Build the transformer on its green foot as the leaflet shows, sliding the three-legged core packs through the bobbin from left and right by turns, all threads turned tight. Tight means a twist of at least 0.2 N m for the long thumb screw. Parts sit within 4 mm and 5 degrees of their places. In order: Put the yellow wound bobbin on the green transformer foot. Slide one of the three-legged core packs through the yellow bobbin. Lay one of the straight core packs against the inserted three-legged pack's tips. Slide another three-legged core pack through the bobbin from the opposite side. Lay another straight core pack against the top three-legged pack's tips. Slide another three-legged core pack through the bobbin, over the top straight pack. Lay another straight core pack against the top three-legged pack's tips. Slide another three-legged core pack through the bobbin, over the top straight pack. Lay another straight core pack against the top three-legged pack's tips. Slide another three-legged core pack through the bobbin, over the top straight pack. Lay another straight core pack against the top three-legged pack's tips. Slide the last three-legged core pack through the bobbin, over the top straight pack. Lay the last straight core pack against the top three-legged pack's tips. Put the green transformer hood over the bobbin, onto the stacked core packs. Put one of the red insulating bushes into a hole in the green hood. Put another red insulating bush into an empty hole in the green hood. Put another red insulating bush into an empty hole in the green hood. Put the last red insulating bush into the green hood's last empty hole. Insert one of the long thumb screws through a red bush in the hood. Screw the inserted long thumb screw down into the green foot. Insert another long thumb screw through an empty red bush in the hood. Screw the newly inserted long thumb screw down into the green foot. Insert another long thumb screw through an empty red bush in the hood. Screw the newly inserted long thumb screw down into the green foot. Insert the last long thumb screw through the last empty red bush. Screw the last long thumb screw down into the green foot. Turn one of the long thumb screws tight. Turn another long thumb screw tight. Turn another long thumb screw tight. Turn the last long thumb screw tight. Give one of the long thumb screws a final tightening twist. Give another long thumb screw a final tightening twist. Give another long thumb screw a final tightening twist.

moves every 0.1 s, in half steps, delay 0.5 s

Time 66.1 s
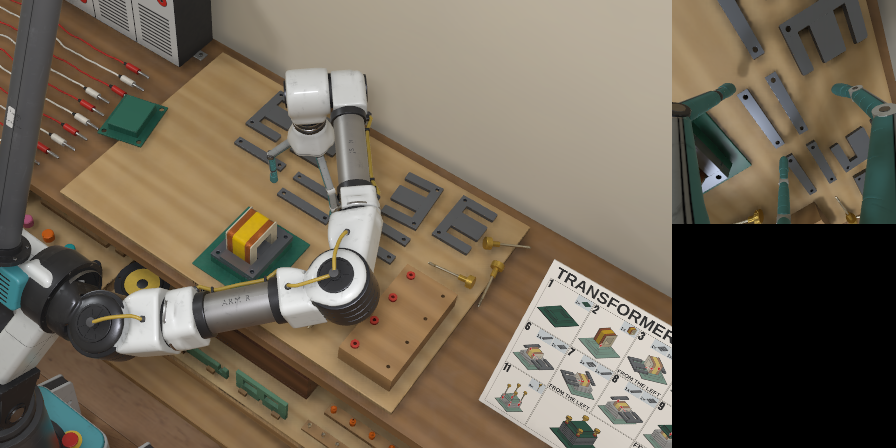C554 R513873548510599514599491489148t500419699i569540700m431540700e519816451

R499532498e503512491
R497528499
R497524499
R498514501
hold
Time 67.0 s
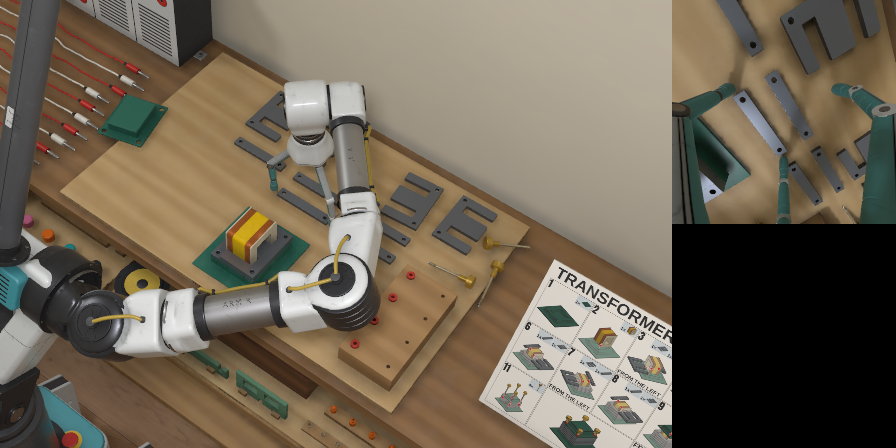C554 R513880548510598514599491488148t500419699i569540700m430540700e519818450

Ri499499501m505496502
Rt500506501i498499501m508493502
Ri498499501m506493502
Rt500509500i495497500m508491501
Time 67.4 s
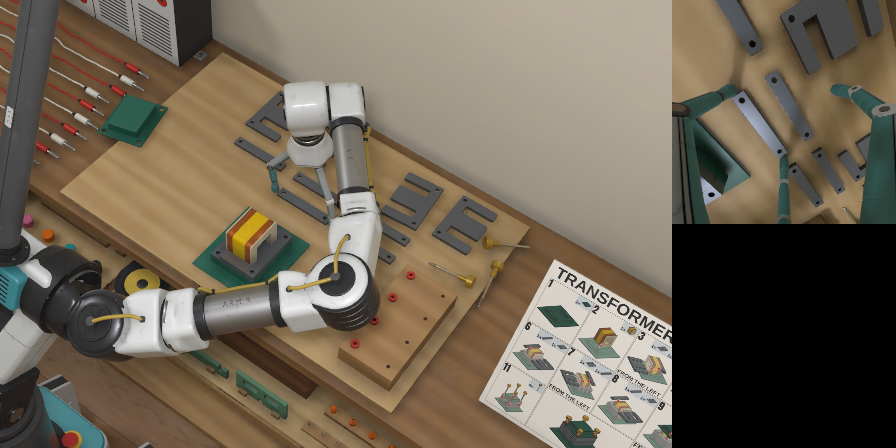C554 R513880548511598514599491488138t500426699i565538700m433539699e519818450

hold
hold
hold
hold
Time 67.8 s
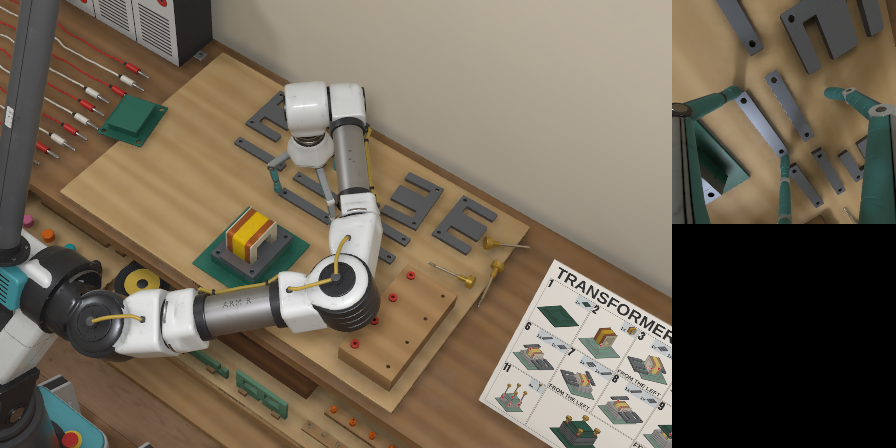C554 R513880548510598514599491488131t500428700i559534701m436539699e519818450

R496484499
R495468497500498500500
R488436496502492499500
R480408492502484499500t500507501m508489502
R473386488502476499500
R465380482500470500500e487464498
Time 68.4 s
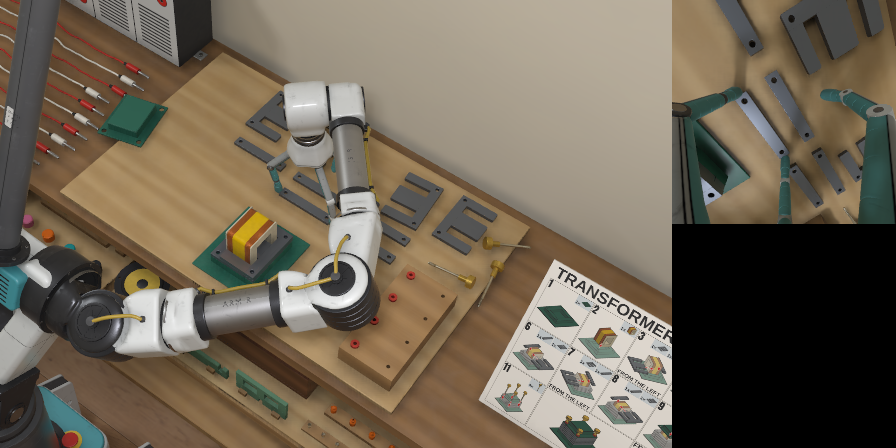C554 R513880548511598514599491488128t500429699i555532700m436540699e519818450

R449394475500456500500e487468494
R435416469499442498500e491478486
R423448465499432498500e499498484
R420474463500428500500e503510478
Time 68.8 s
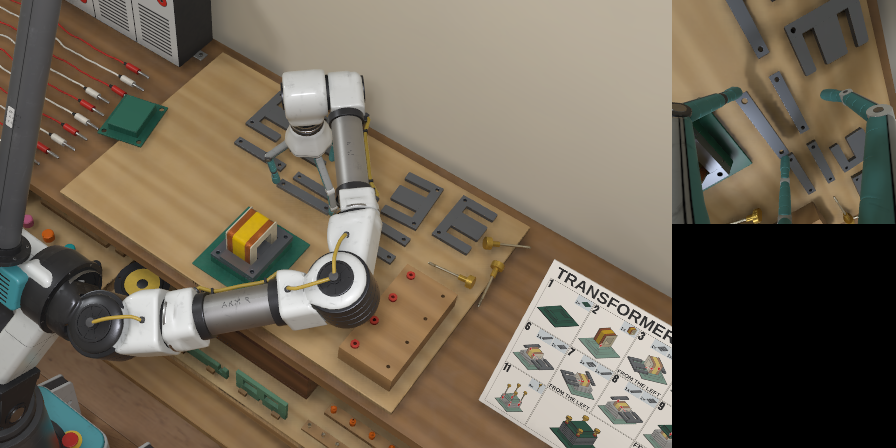C554 R510867547510598516600491496128t500428699i555532700m435539699e518814449

R418490462500426500500
R420496461500426500500
R418496462500426500500
R418498464500426500500e508518491
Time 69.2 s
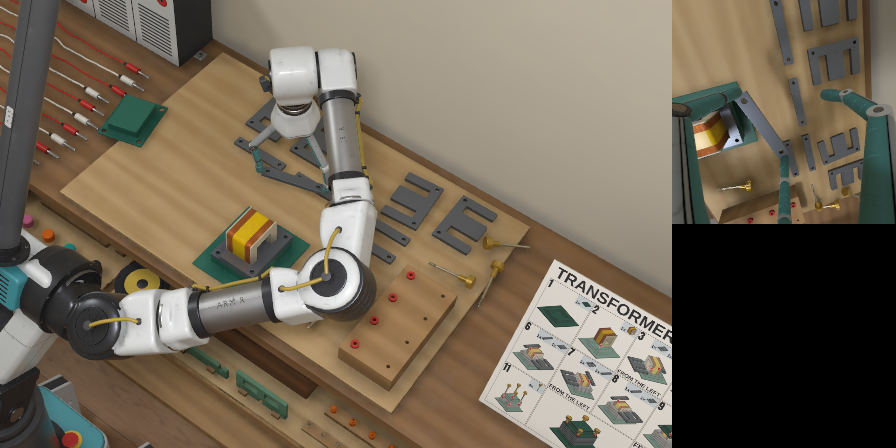C554 R500851542505598518596490527128t500428699i555532700m435539699e516809447

R418500464500424500500e505514496
R419506466500426500500e508516497
R422530467499430503500e508522499
R429560471499436503500
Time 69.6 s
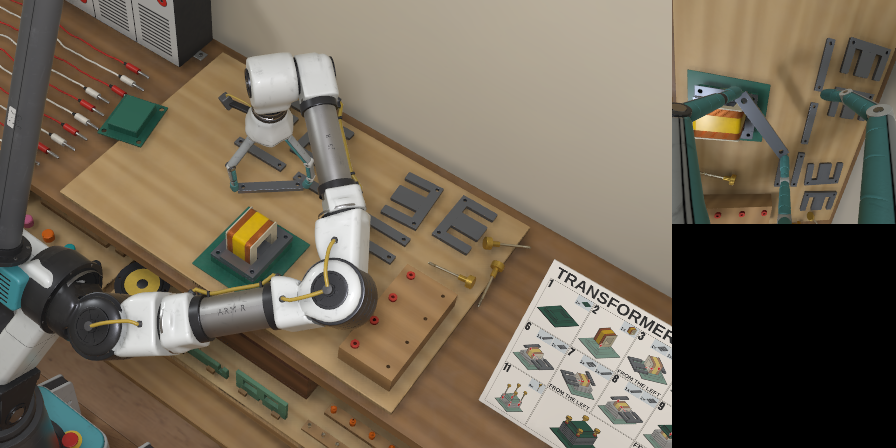C554 R486851536497598519575489566128t500428699i555532700m435539699e517811444

R445584474499448503500
R461592477500460500500
R481574481500476500500
R497550484500488500500
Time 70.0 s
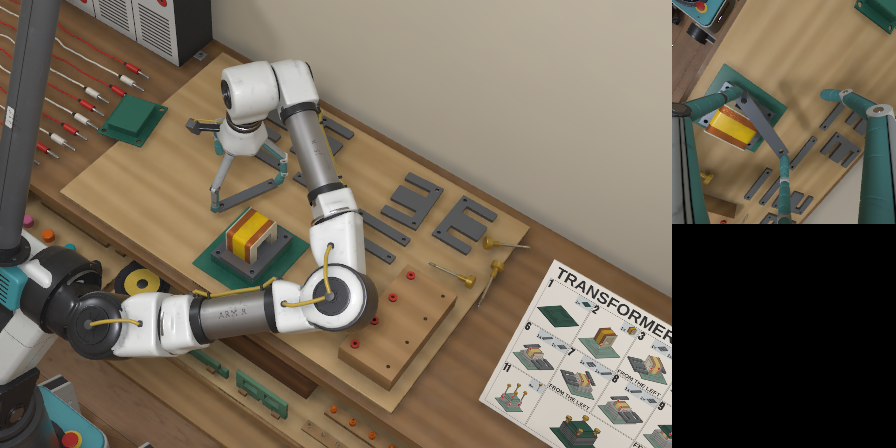C554 R472852530489598517539489591128t500428699i555532700m435539699e518813444

hold
R503508495
hold
hold
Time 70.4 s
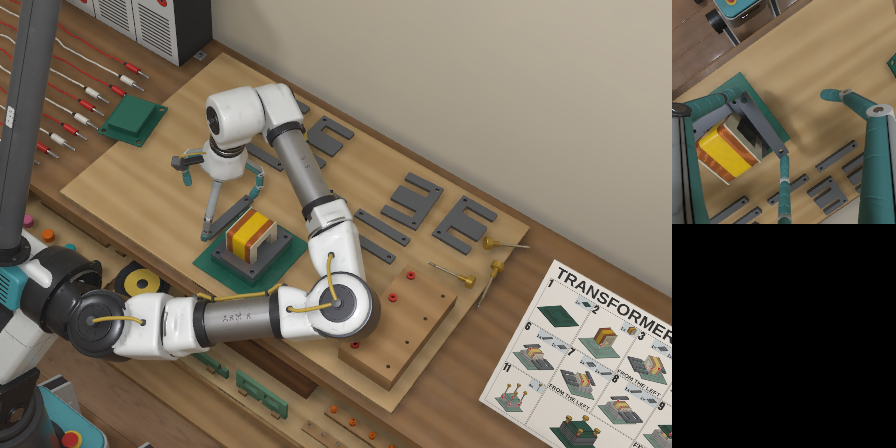C554 R464867525485598513513489598128t500428699i555532700m435539699e520821443

hold
R505498496
R511498490498500501500e500506475
R513500489
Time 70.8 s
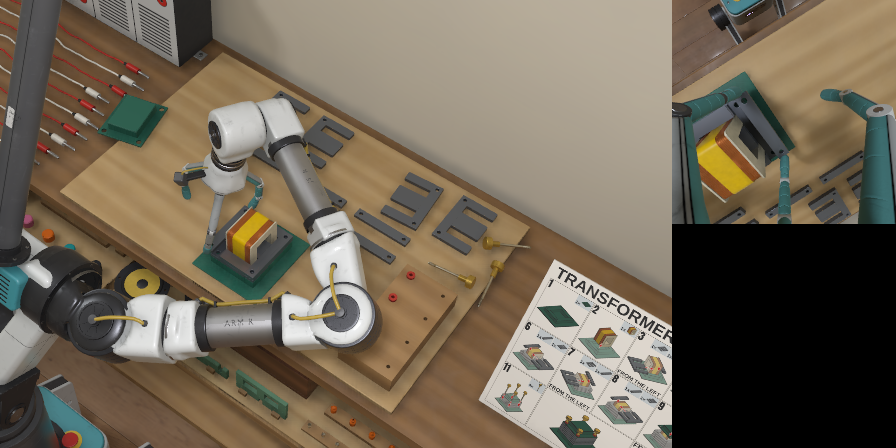C554 R465871524484598513512489599128t500428699i555532700m435539699e520823442

R511502490t500506501m506492501
R504502494500500500500t500502500m502497500
Rt500499500i501500500m499500500
Rt500499500i501501500m499501500
Rt500498500i502501500m499501500
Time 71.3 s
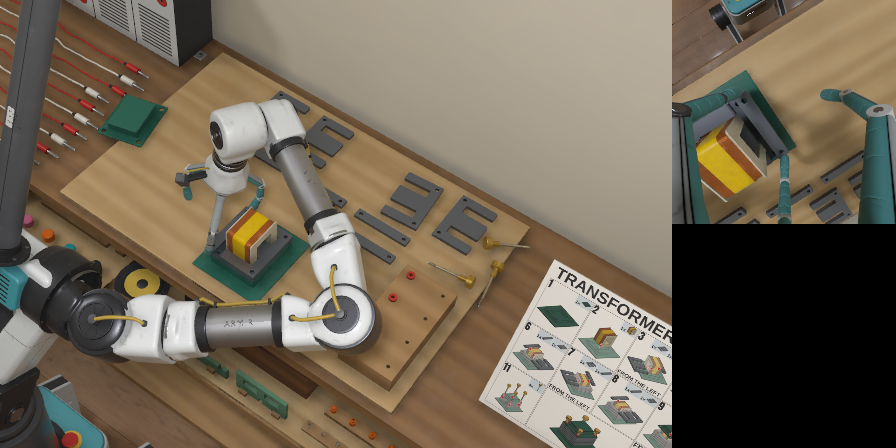C554 R467871523484598512512490599128t500428699i555532700m435539699e520823439

Rt500498500i503502500m498501500
Rt500495500i507504500m495502500
Rt500494500i511507499m494502500
Ri510506499m497500500
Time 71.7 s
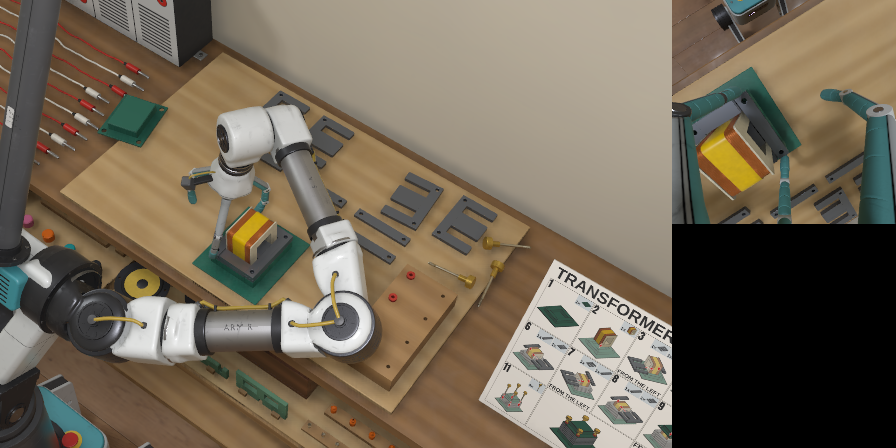C554 R468872522483598512512490599130t500427699i556532700m434540699e520824438

Rm501499500
Rm502498500
hold
hold
R494484502t500506500i496497500m505497500
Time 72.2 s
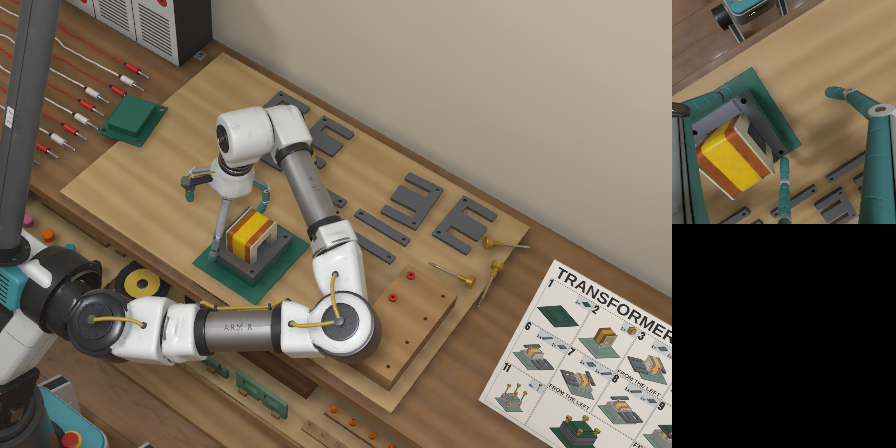C554 R468872522483598512512490599146t500420699i566538700m428542699e520824438

R492468507500502500500t500512500i491495500m510494500
R494458515500514500500t500513500i490494500m511494500
R497458522499530498500t500513500i490494500m511494500
R503472533497550499500t500513500i490494500m511494500
R506486542497566497500t500513500i490494500m511494500e493470523
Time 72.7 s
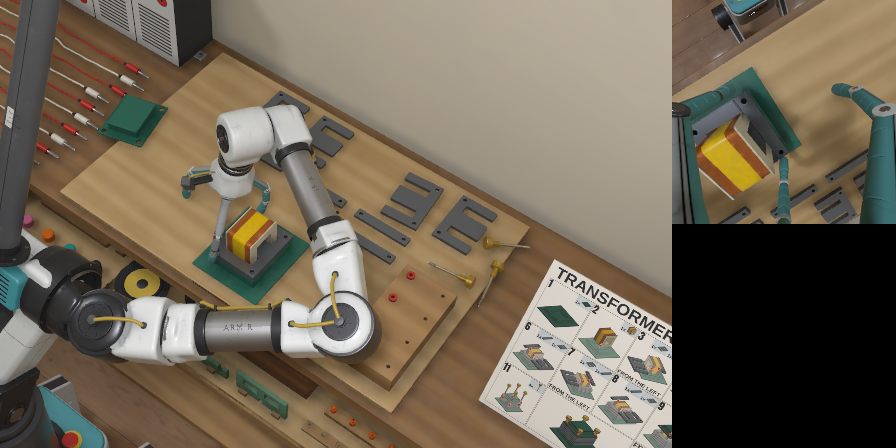C554 R468871522483598512512490599145t500421699i568539700m431540699e520824438

R506496551497576497500t500513500i490494500m511494500
R507500552497580497500t500512500i490494500m511494500
R507500552497580499500t500512500i490494500m511494500
R508502554497580499500t500512500i490494500m510494500e489472544
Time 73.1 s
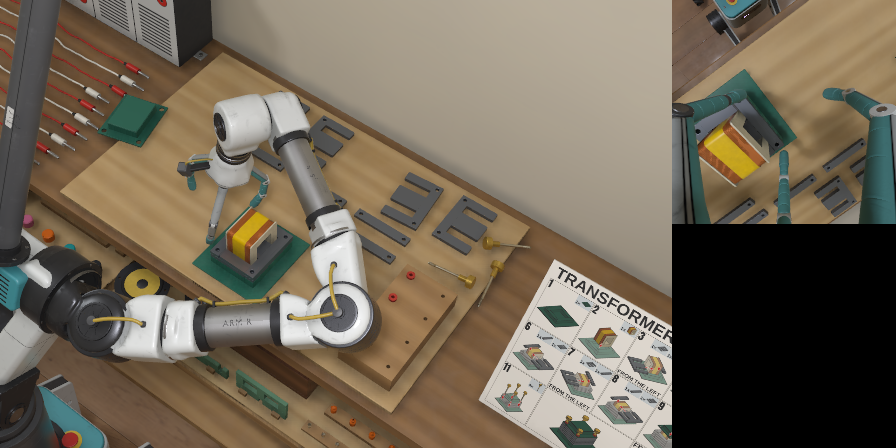C554 R468865526486598514527490596111t500440699i555532700m446531699e520820442

R508500554497580499500t500505500i489494500m510494500e487466542
R508500554497580499500t500505500i491495500m504497500
R508500554497580499500i495498500m504498500
R510502554498580501500i497499500m503498500
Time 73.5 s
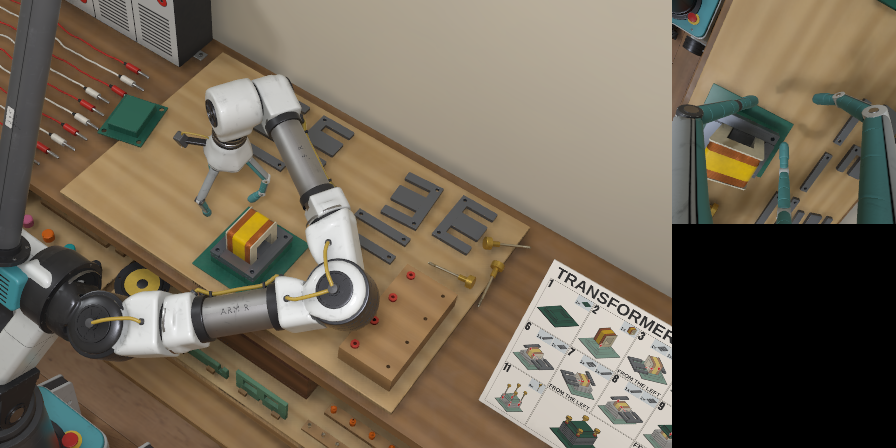C554 R470865535494599516567492574079t500456699i542524700m460523699e518814449

R510502556498580501500t500506499i493496498m509495499e480476555
R508502554496578501500t500501500i498499500m501499500e478472554
R508500554496578501500i501500500
R508500554499580503500t500497501m496502501
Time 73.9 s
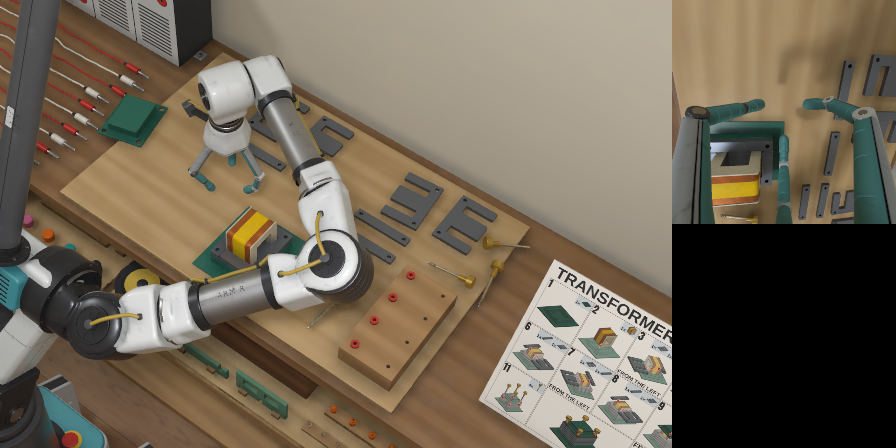C554 R472865544502599515594493535059t500465699i531518700m468518699e515807458

R510502556499580503500i502501500
R512502555499580503500
R512500555499580503500e472486556
R510500554499580503500
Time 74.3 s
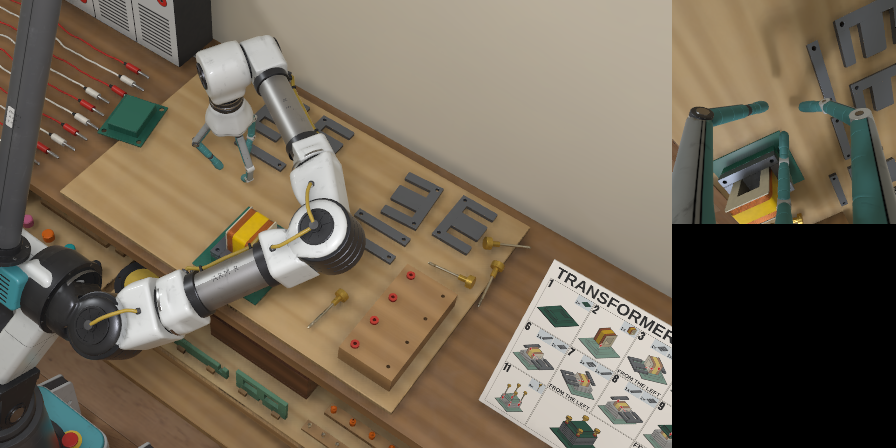C554 R475866554507599510599494488052t500467699i528516699m472516699e511802468

R510500556501580502500
R512502555501578502500
R512500555501578502500
R511502553501578504500
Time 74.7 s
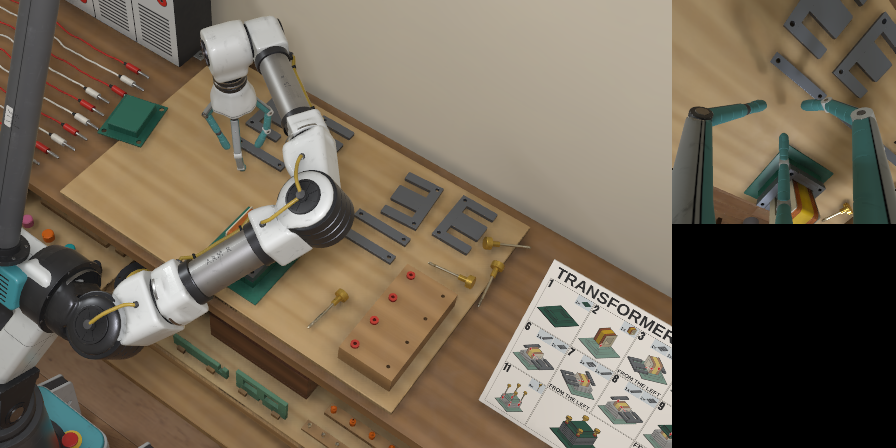C554 R477867563509600504582495443056t500465700i530517699m470517700e506799478

R511500553501580504500e471500552
R511502553501580504500e474506549
R511500553503580501500e472506549
R511502553503578501500e476514548
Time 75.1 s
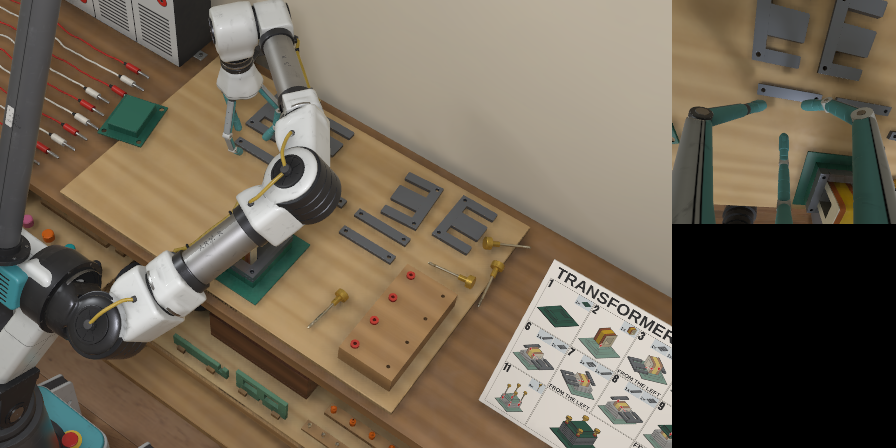C554 R480867572508600500547496412056t500465700i530517699m470517700e501798487

R512502555503578503500e474514549
R511500553505578503500
R511500553504580501500
R511502551504580501500
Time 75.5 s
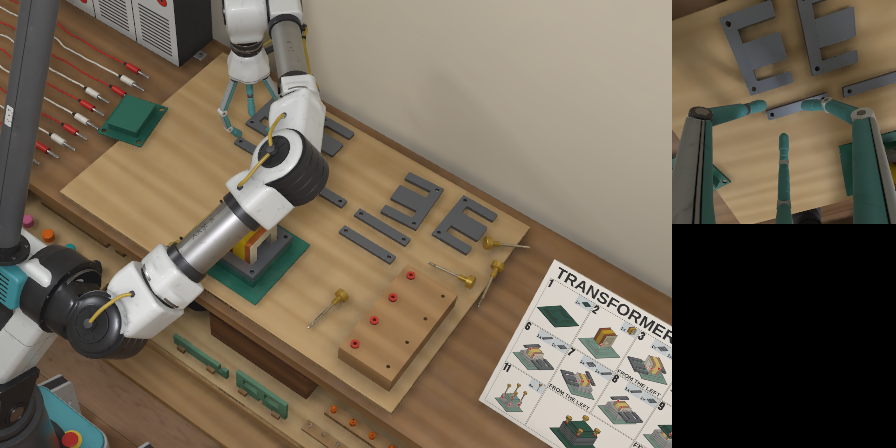C554 R482868582505600497500497400056t500465700i530517699m470517700e496798496

R511502551504580501500
R511502551504578501500
R510502547504572501500
R508508542504564499500
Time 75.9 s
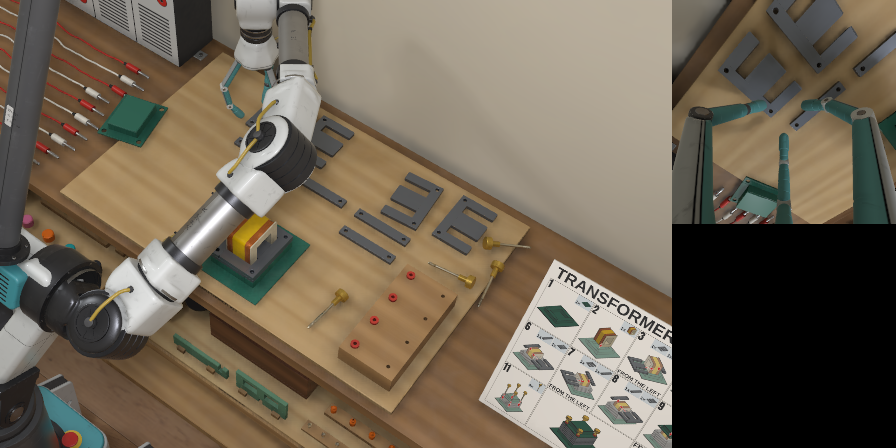C554 R484868591502600497454498411056t500465700i530517699m470517700e492799504

R505516528502544499500
R501522516502524499500
R499518504502510499500
hold
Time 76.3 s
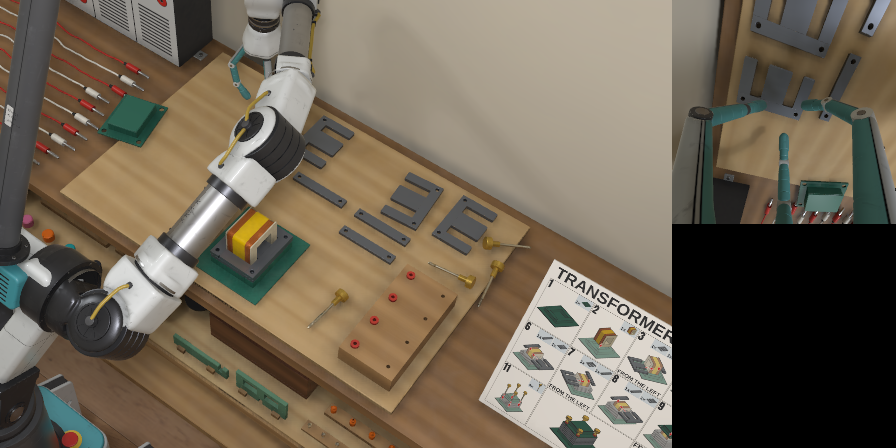C554 R486869600500600499419499441056t500465700i530517699m470517700e487803511

hold
hold
R496498499
R496500499
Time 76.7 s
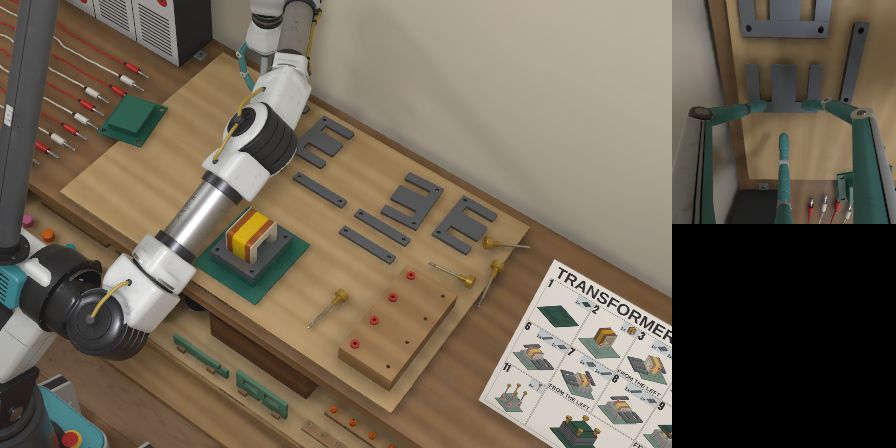C554 R487873604500600500409500459056t500465700i530517699m470517700e485805514

R496504499
R497512499
R497522499
R497532497
R497534499
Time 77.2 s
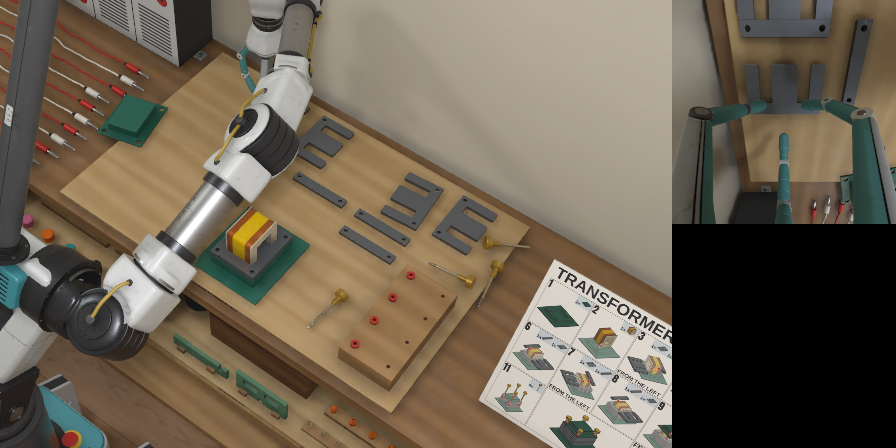C554 R487873604500600500409500459056t500465700i530517699m470517700e486805514

R497532499
R497526499498500501500
R497520499
R497512499
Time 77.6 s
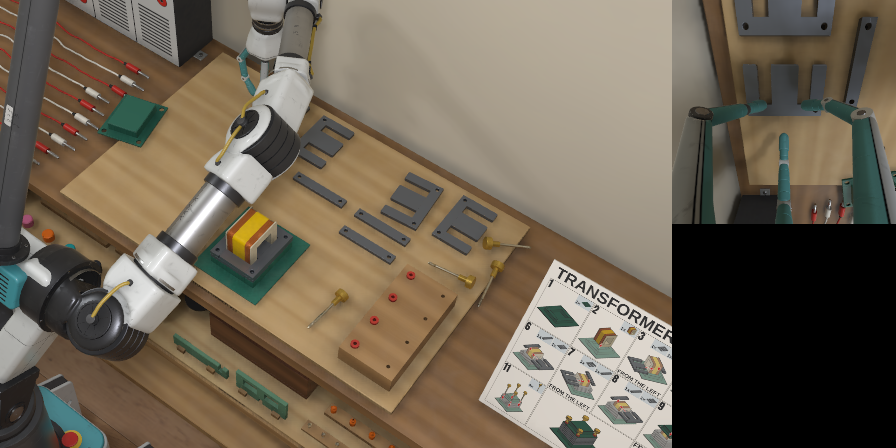C554 R487877604500600500409500459056t500465700i530517699m470517700e487806514

hold
Rt500503500i498499500m502499500
Rt500509500i493496500m507496500
Rt500512500i490494500m510494500
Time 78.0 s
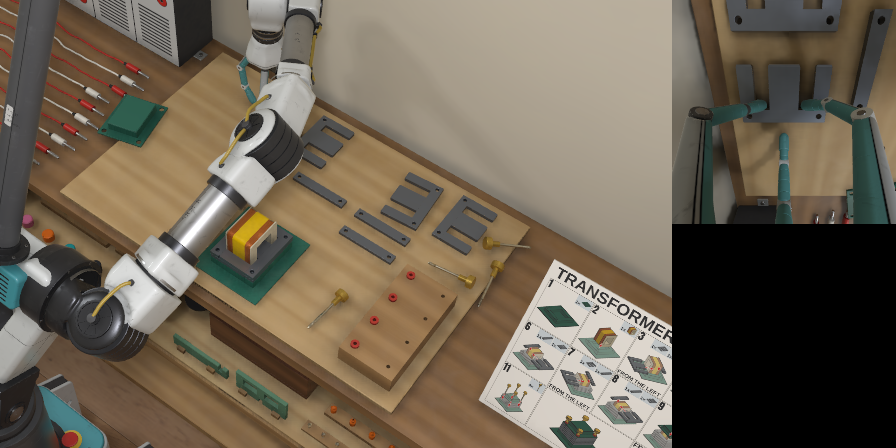C554 R487881604500600500409500459056t500465700i530517699m470517700e488808514

Rt500512500i490495500m510494500
Rt500512500i502501500m510494500
Rt500502499i499498500m501500500
Rt500521492i474483490m523487490
Rt500540483i449469474m544475474
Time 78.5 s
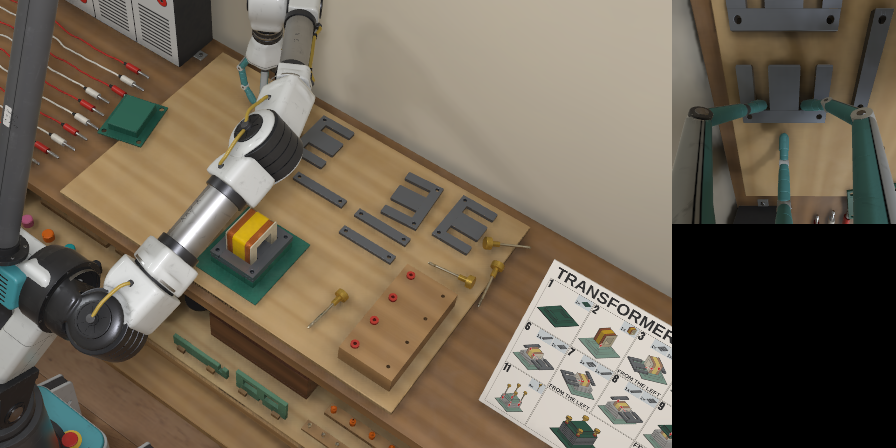C554 R487881604500600500409500459049t500469700i527515699m473515699e488809514

R496508499t500553474i435461458m556468460
Rm553468462
Ri437462460
Rt500550476i437462461
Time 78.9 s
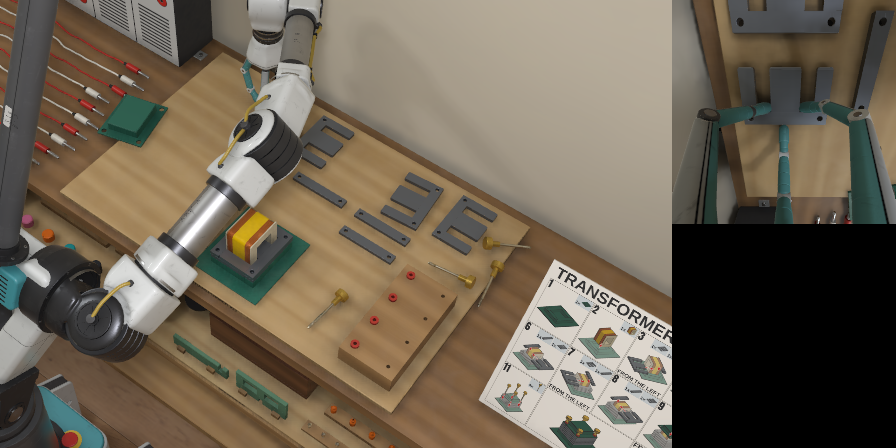C554 R488882604500600500409501459038t500473700i525516699m483510699e488809514

hold
hold
R492494494
R488482483
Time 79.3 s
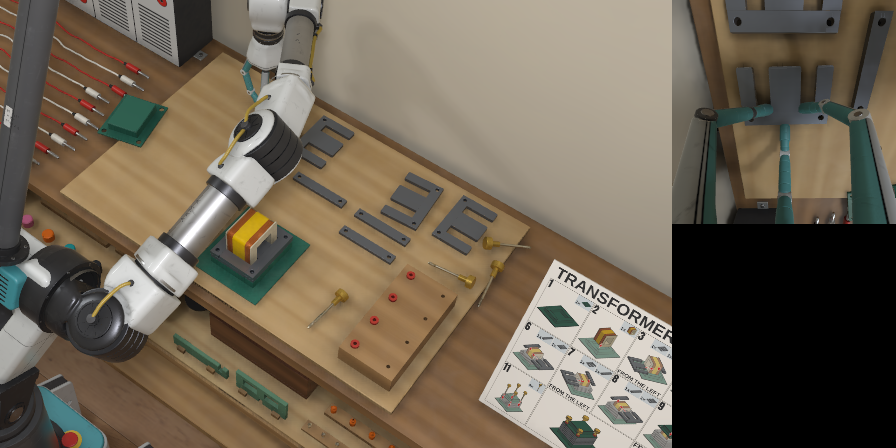C554 R488882604500600499409499459031t500476697i524515698m488508697e487809514

R479462456e516462461
R470446430501500497500
R461448401i438460459m552469462
R453460385497500499500e542458412
R450472375e551480411
R451478373497500499500i438461460m551470464
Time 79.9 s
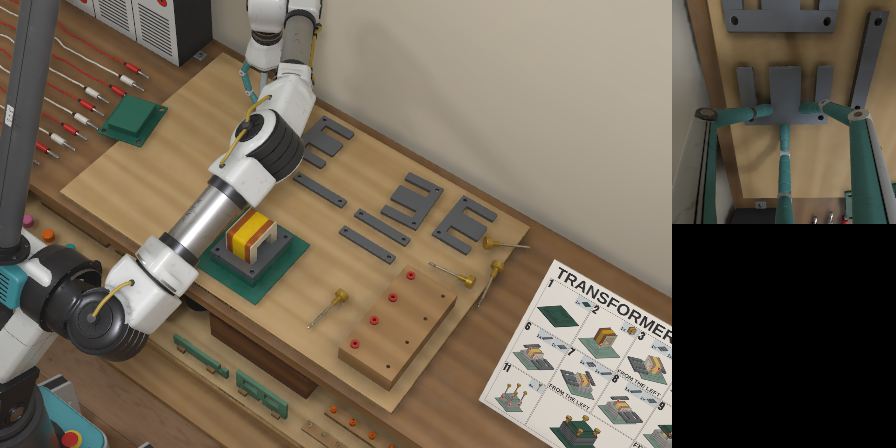C554 R486881602500600499409499459031t500476697i523516698m488508697e489806512

R449480374497500497500
R449480374e539498420
R447480374495500497500e535502423
R449482374e539518428
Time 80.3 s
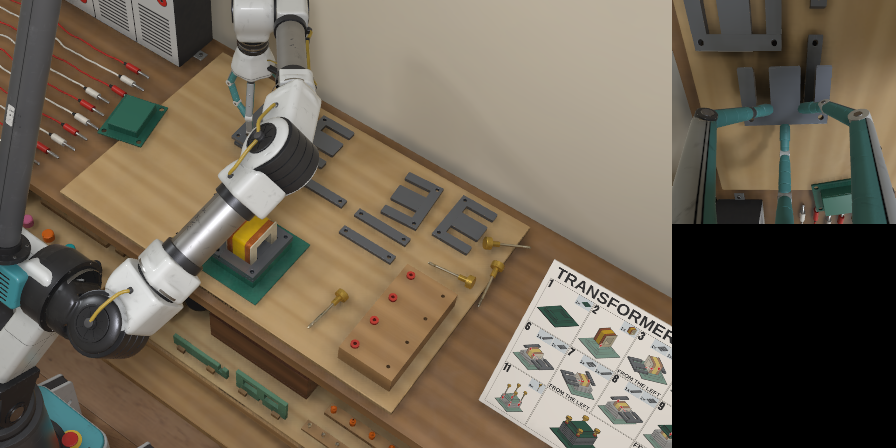C554 R479874583501600499409500459031t500476697i524515698m489508696e496796495

R451482373495500497500e535518429
R450480375e530518431
R454482380495502497500e531528441
R461488391e528528444
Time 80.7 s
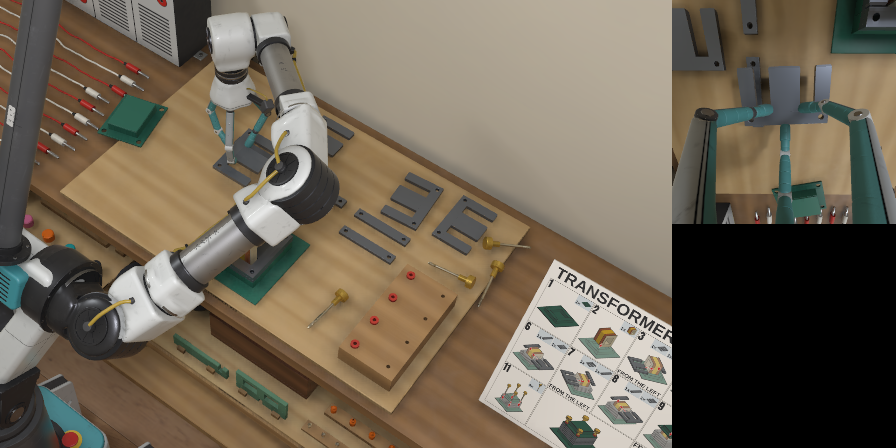C554 R471871561502600499409502459031t500476697i524515698m489508696e503794479

R481496418e523526454
R497504448e516520465
R503504476e511514482
Re506510494
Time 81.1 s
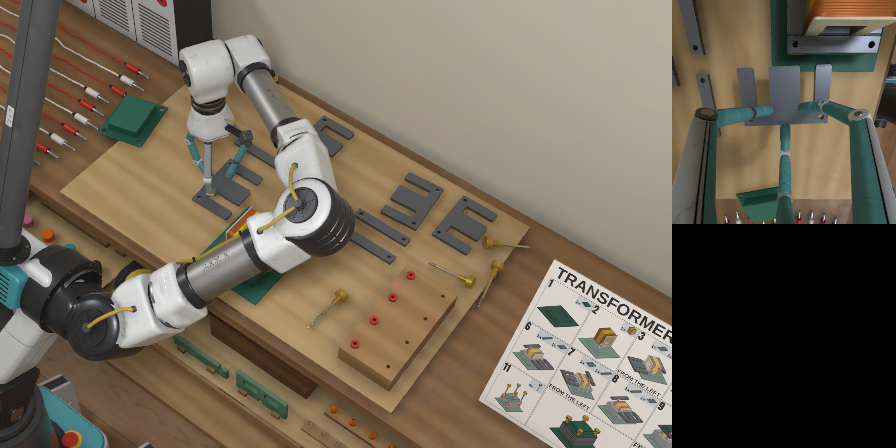C554 R463868539504600498409503459031t500476697i524515698m489508696e508797466

hold
R497494499497500499500t501550476i437461459m550470465
hold
hold
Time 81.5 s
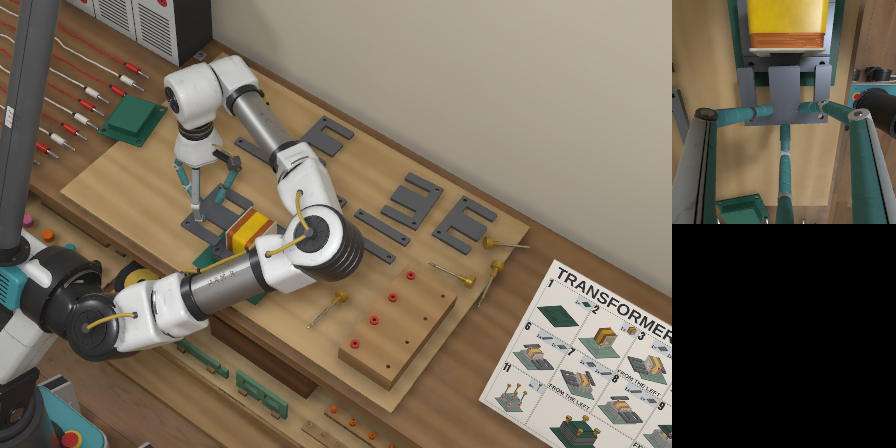C554 R462869528504600497408502460031t500476697i524515698m489508696e511800459

R497496499
R497498499
R499502498497502499500t501550476m549470466
R501504497
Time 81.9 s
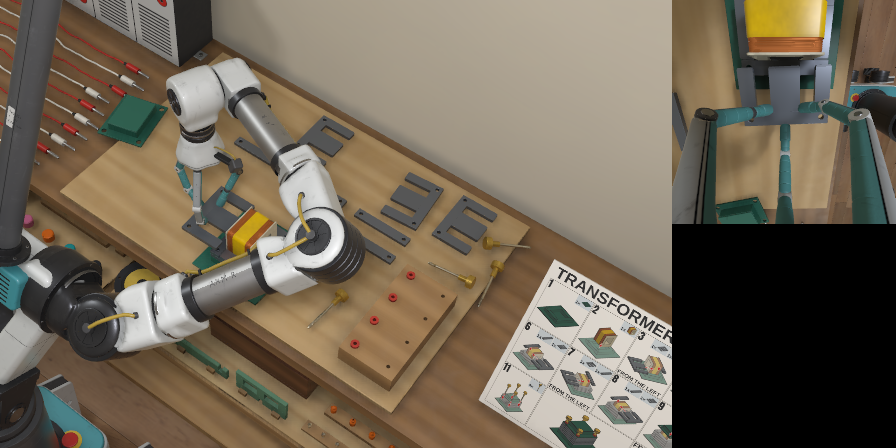C554 R462869528504600496408502460031t500476697i524515698m489508696e511800459

R503506497497504499500
R505504496499504498500
R504502494
R506500494499502498500
R506498494t501550476i437461458m549470467
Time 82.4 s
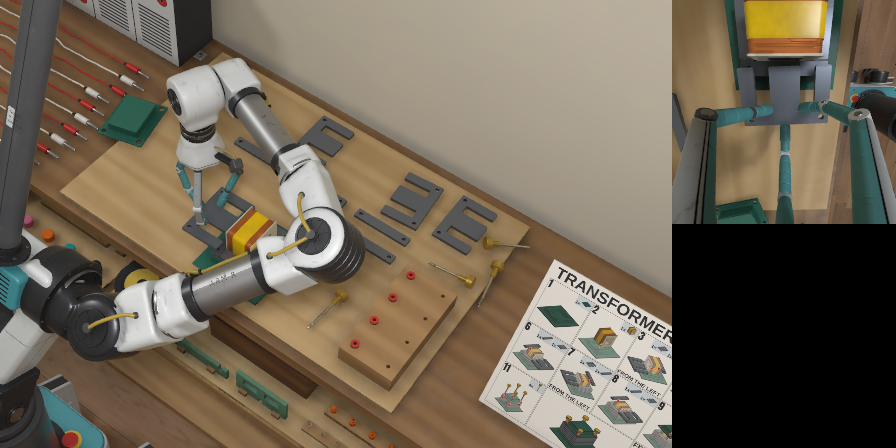C554 R462870527504600495408502460031t500476697i524515698m489508696e511800459

R506496494
R504496494
R503496495
Rt501550476m548471468
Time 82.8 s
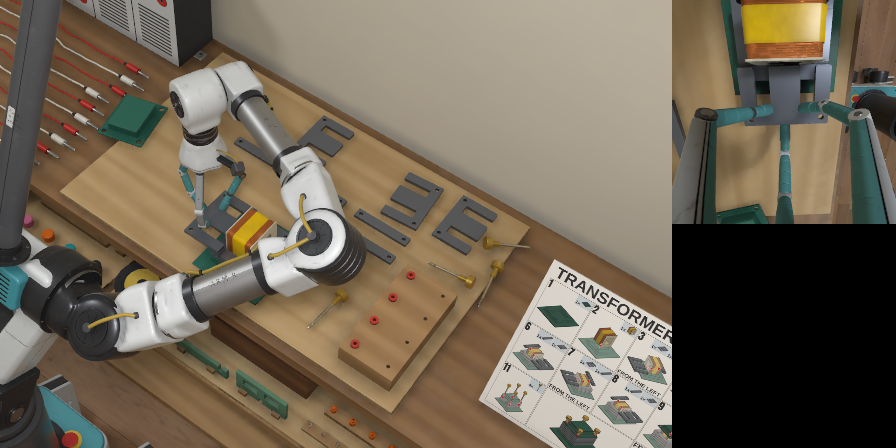C554 R463871527504600495407502462031t500476697i524515698m489508696e512801458

hold
hold
R503494495
R509494491
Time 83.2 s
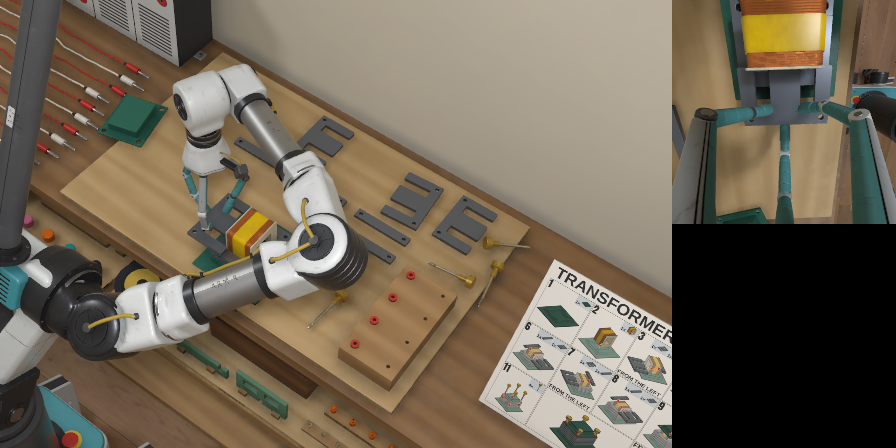C554 R465872526504600494407502462031t500476697i524515698m489508696e512802457

R520494483
R527496478
R525496479e511516463
R518500484502500499500t501539484i449468472m538478479e506512468
R508498491t500514496i481488494m514492495
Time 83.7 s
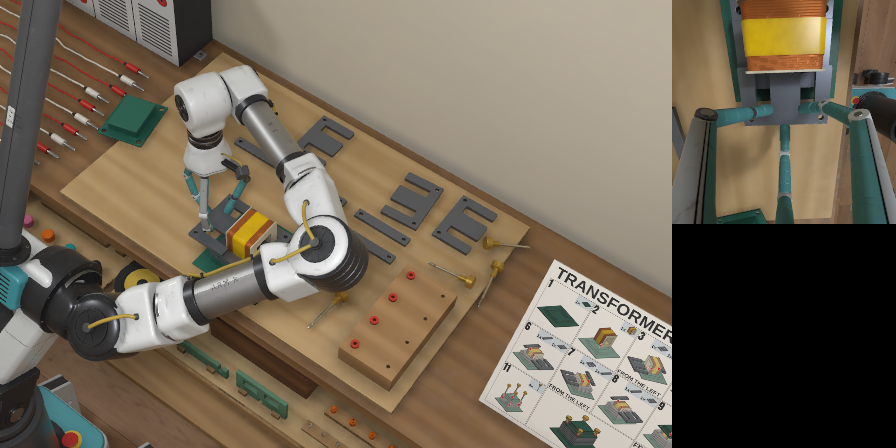C554 R466872525504600494407502462031t500476697i524515698m489508696e513803456

R501498496t500499500i501500500m500500501
Rt500499500i501500500m499500500
R497498499t500499500i501500500
Rt500498500i501500500m499500499
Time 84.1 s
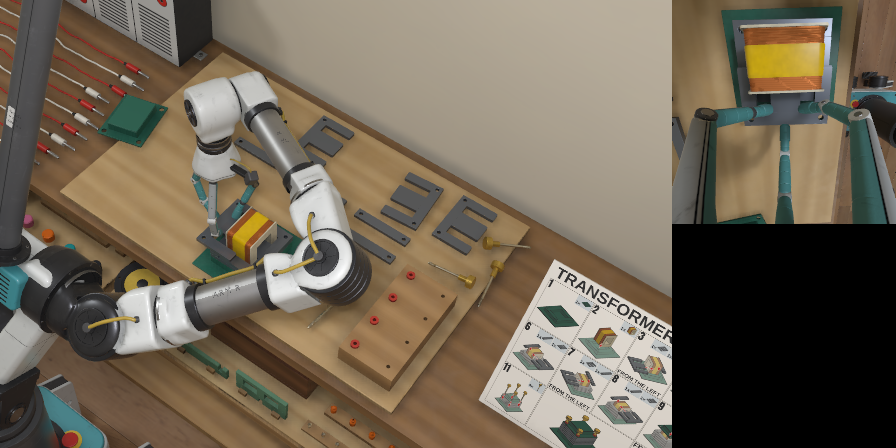C554 R470872522504600494407502462031t500476697i524515698m489508696e514805450

Rt500497500i503501500m498501500
Rm499501500
hold
Rt500501500
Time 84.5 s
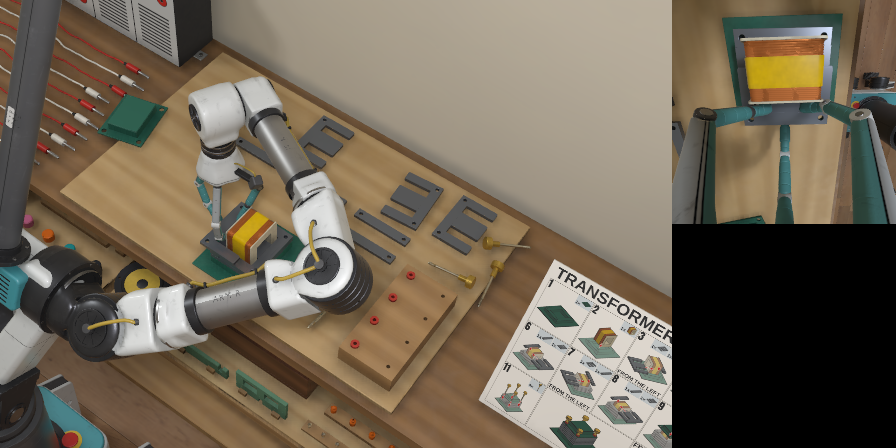C554 R471872521504600495407502462038t500473698i526517699m485510697e514805449

R497494499
R497484499
R496472501t500498500i502501500m494503500
R489472506503500501500t500491501i507504501m484508502
R479482511504498505500t500485501i512506501m480510502
R456492525506496506500t500488501i509504500m485508501
R437500540508494506500i503501500m492504501
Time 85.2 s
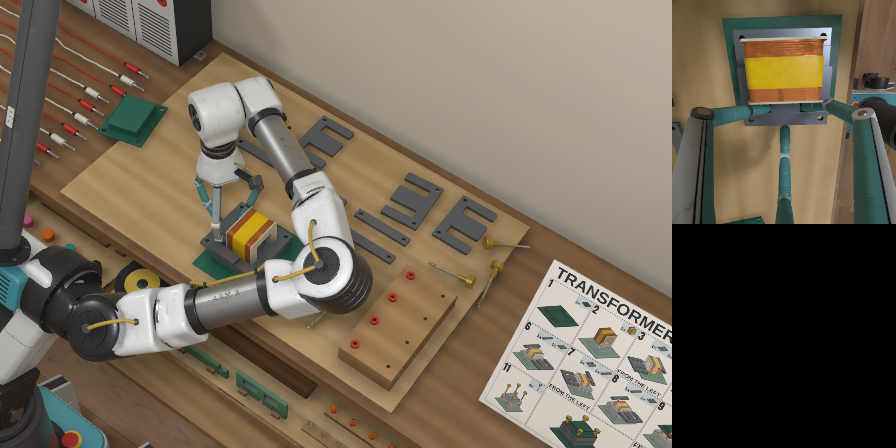C554 R471872521504600495407502462041t500472698i529518699m485511697e514805449

R444512535506496504500i499499500
R466524520t500499500e500500519
R487520504e504506501
hold
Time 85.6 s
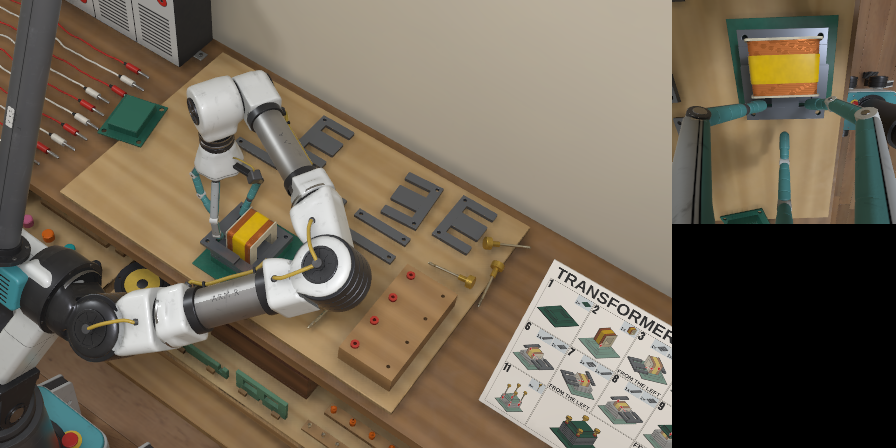C554 R469868522503600497408501462069t500460699i538523700m467519699e514804450

R497502499
hold
hold
R503498497
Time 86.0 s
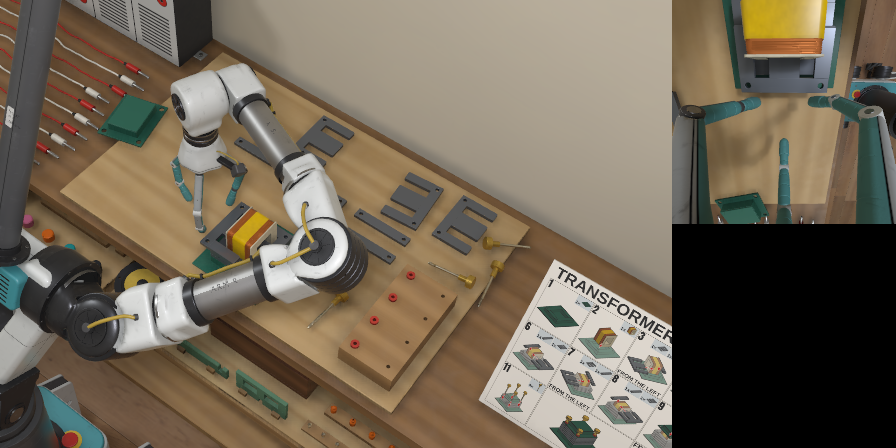C554 R461871528500600499408500460075t500456699i538522699m462522700e513802456

R510498492502500499500
R520498485
R525496481
R523496482
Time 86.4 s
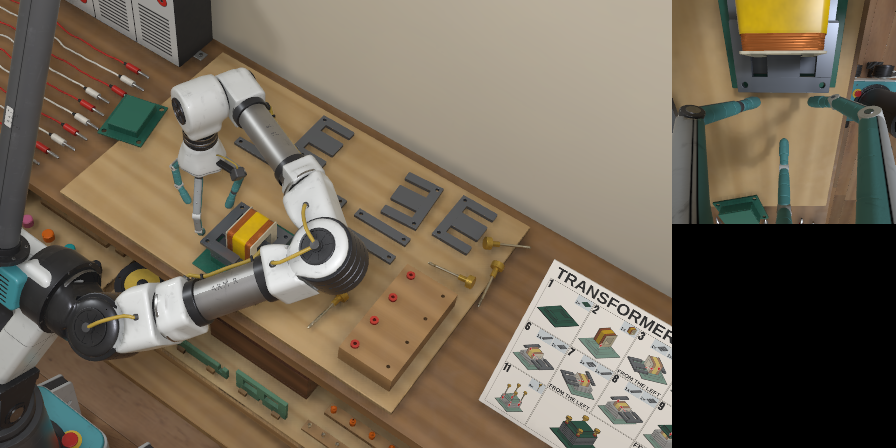C554 R461872528500600500408500460075t500456699i538522699m462522700e513802456

R518498485500498500500
R511498488
R506498492t500499501
R503498495
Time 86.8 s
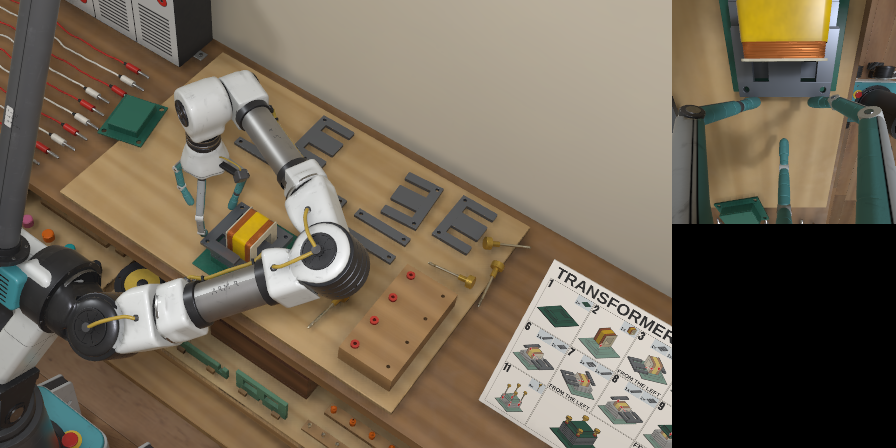C554 R464872526500600500408500460075t500456699i538523699m462522700e514804452

hold
Ri501499500
hold
Ri502499501
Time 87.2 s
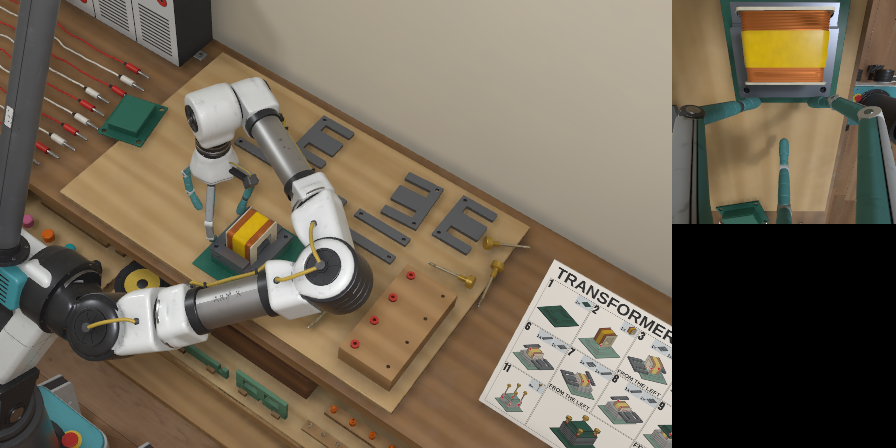C554 R467872524500600501409500459075t500456699i538522699m462522700e515806449

R498496501
R493490504i502499500
R488480508i503499500
R501458515498506501500i502499500
R521436518496510501500i499500500
R551426527494520500500e490480508
R573426535492526501500i499501500e489480512
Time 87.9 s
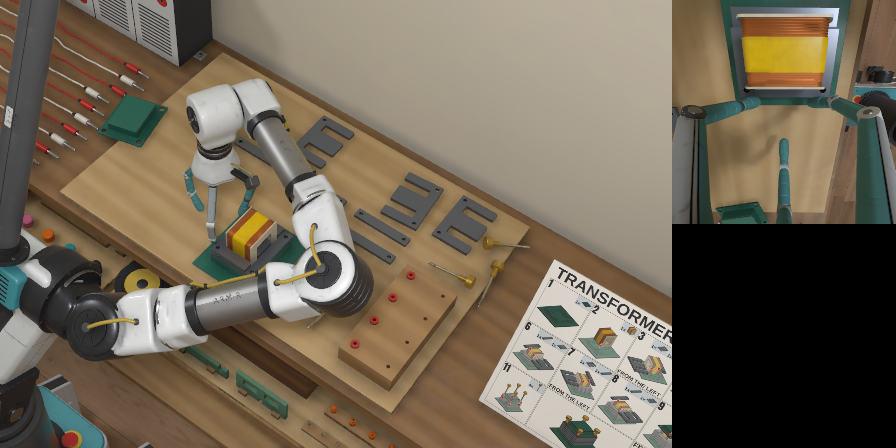C554 R467872523500600500409500459075t500456700i538523700m462522700e515806449

R590440544490532501500e492486522
R602458548488534502500t500498500i502502500m497501500e496496533
R609484550488536502500t500492500i507504500m492504500e501506540
R609508550489538504500t500487500i511506500m488507500e504514543
